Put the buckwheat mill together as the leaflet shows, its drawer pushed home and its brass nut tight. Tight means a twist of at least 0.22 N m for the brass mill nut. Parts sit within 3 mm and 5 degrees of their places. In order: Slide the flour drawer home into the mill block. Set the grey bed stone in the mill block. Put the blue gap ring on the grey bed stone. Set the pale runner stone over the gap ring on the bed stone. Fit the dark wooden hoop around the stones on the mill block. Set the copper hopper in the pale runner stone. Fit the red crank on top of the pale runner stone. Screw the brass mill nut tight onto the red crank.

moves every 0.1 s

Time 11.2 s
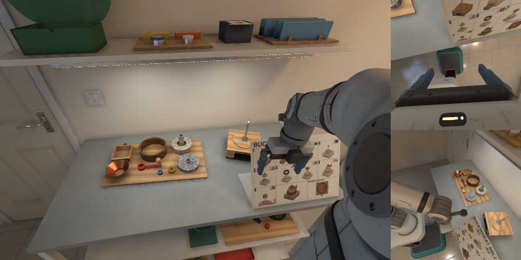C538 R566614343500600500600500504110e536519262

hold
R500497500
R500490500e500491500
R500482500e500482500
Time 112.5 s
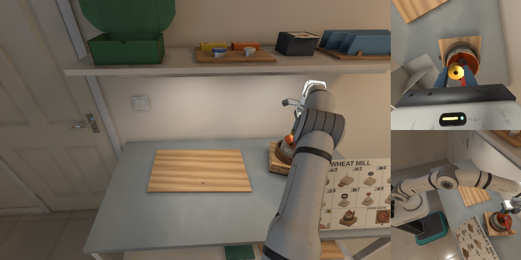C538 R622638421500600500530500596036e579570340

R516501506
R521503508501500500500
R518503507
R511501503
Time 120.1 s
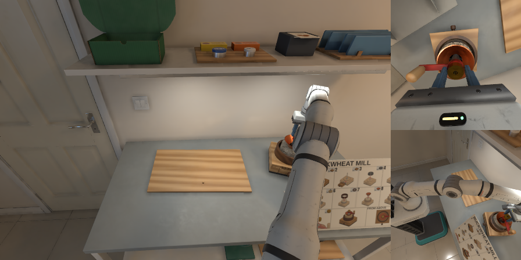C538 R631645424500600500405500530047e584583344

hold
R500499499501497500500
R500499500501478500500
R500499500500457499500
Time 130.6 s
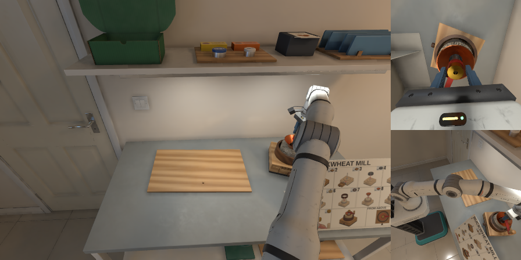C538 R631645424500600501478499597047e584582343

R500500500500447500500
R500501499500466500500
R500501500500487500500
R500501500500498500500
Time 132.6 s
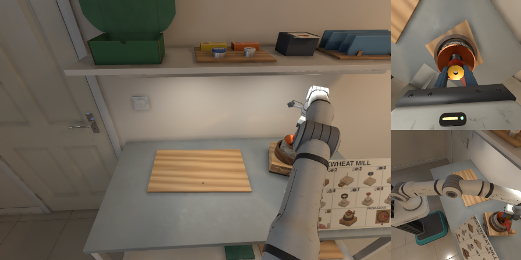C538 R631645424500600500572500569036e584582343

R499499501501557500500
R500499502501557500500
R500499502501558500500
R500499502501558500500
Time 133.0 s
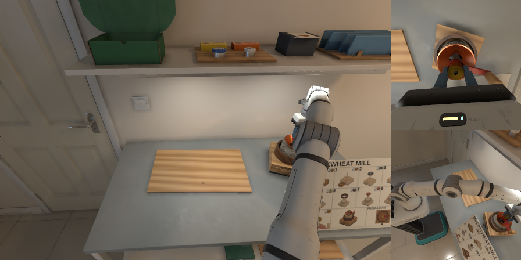C538 R631645424500600500600500494036e584582344

R500499502501557500500
R501499502501557500500
R501499502501557500500
R501499501501557499500
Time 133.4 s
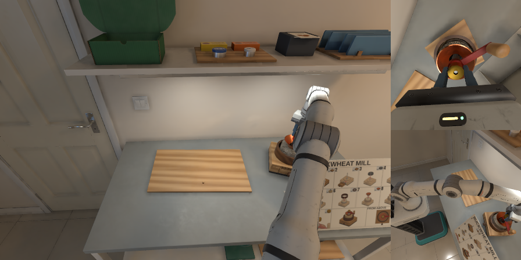C538 R630646424500600500564500423036e584582344

R501499501501557499500
R501499501501558499500
R501499501501557499500
R501499501501557499500
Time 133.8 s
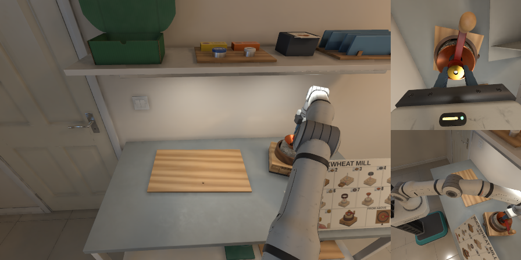C538 R630646424500600501487500401036e584581343

R501499500500557499500
R501499500500557500500
R501499500500557500500
R501499500500557500500
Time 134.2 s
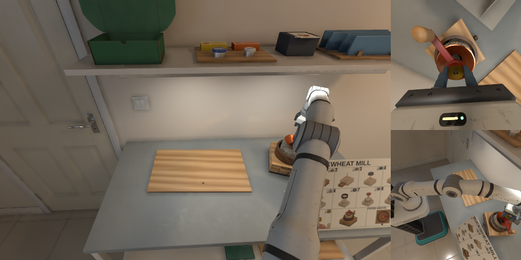C538 R631646424500600501418500442036e584582343

R501499500500557500500
R501499499500557500500
R501499499500553500500
R500499499500534500500
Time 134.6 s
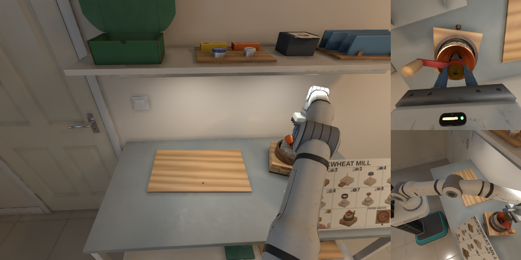C538 R631646424500600501402500519036e584582343

hold
R500498499500502500500
hold
R500498499500500500511
hold
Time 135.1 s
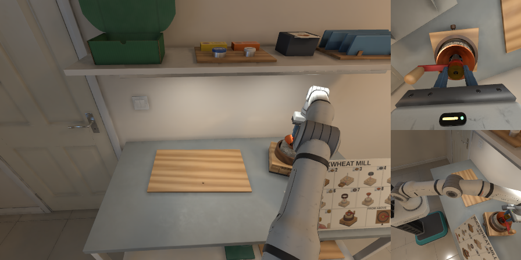C538 R631646424500600501405500530036e584582343

hold
hold
R500501500500497500500
R500501501500478500500
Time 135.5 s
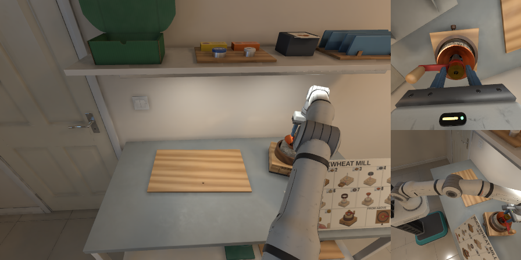C538 R631645424500600501404500529047e584582343

R499500500500457500500
R499500500500446500500
R500500500500444499500
R500500500500443500500
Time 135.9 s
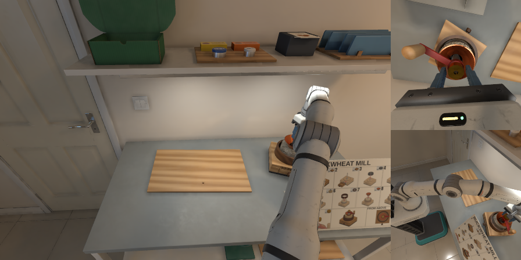C538 R631646424500600501408501461047e584581343

R500499499500443500500
R500500499500444500500
R500500499500444500500
R500500500500444500500
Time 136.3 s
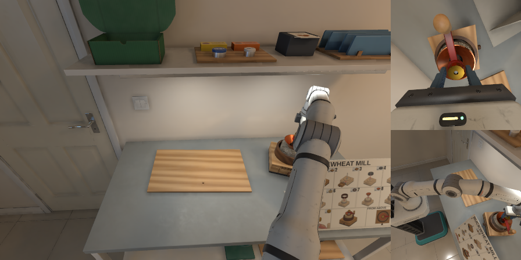C538 R631645424500600501466501406047e584581343

R500499500500444499500
R500499500500444499500
R500499500499443500500
R500500500499443500500
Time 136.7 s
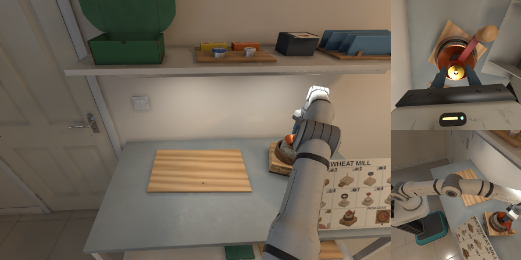C538 R631645424500600501545501411047e584581343

R500501500500444500500
R500499499500444500500
R500499499500444500500
R500500500500444500500
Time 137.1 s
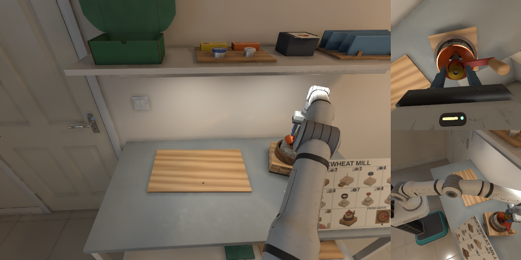C538 R631645424500600501596500471047e584582343

R500500500500447500500
R500500500500466499500
R500501500500487499500
R500501500500498500500
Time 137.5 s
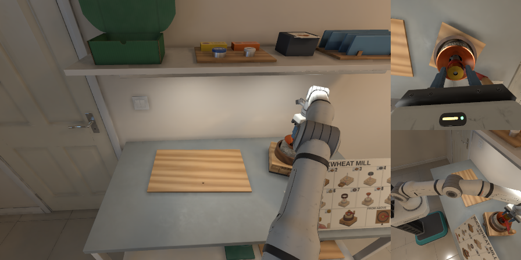C538 R631646424500600501598500522047e584582343

hold
hold
R499499500500500500460
R499499500500500500460
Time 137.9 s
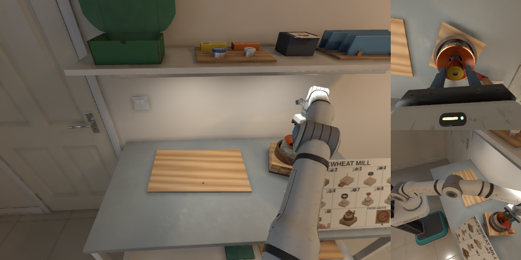C538 R631646424500600501598500522047e584582343

R500499499500500500460
R501500499500500500460
R500500499500500500463
hold
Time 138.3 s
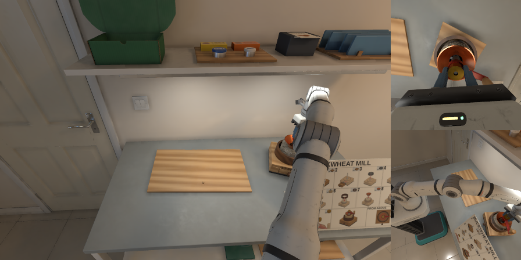C538 R631646424500600501598500522036e584582343

R500500499500504500500
R500500499500521500500
R500500499500539500500
R500500499500549500500
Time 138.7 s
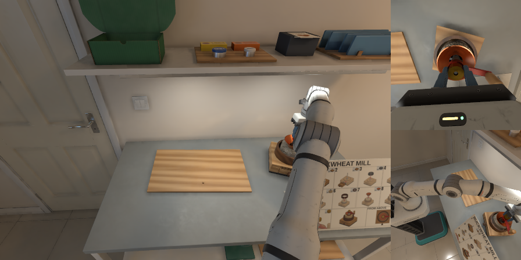C538 R631646424500600501600500494036e584581343

R500500499500552500500
R500500500500552500500
R500500500500551500500
R500500500500551500500
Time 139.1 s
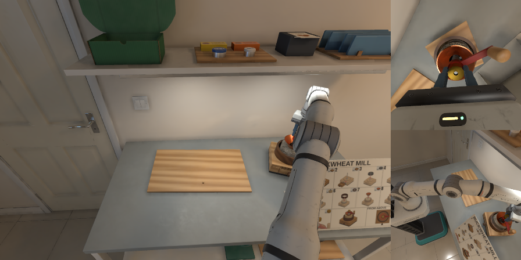C538 R631646424500600501569500428036e584582343

R499500500500551500500
R499500500500551500500
R499500500501551500500
R499500500501552500500
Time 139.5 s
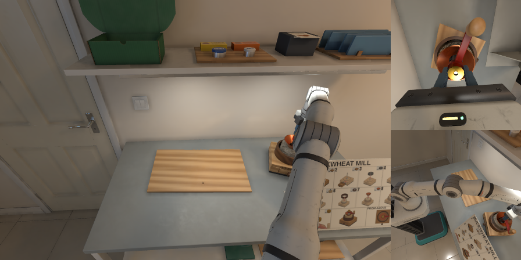C538 R631646424500600500503500400036e584582343

R499500501501552500500
R499499501501551500500
R499499501501551500500
R499499501501551500500
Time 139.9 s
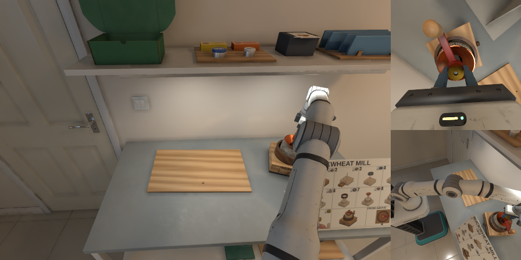C538 R631646424500600500434500425036e584582343

R499499501501548500500
R500499501501531500500
hold
hold
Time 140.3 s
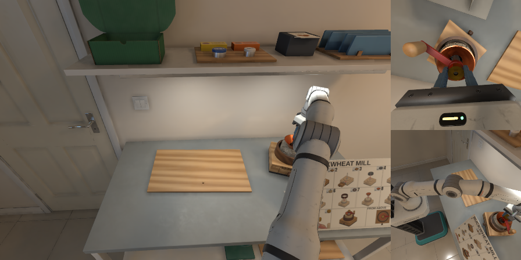C538 R631646424500600500408500461036e584582343

hold
R500499502501502500516
hold
hold
hold
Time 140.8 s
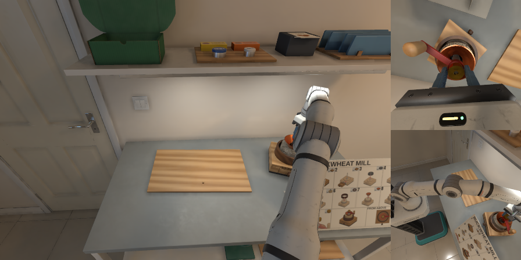C538 R631646424500600501408500462046e584582343

hold
R500500499500500500500
hold
hold
hold
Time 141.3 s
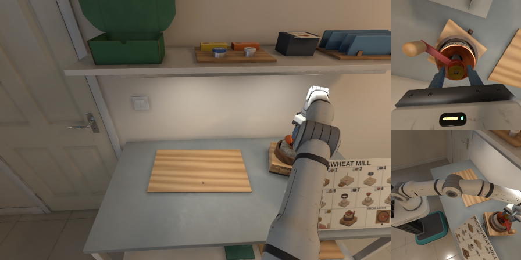C538 R631646424500600501408500462052e584582343

R500489500
R500478498
R501474489
R502478477
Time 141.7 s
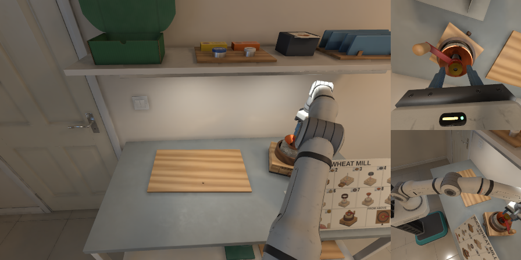C538 R631638421500600501408501462052e584578341

R504486463
R505495451
R506499445
R506499444
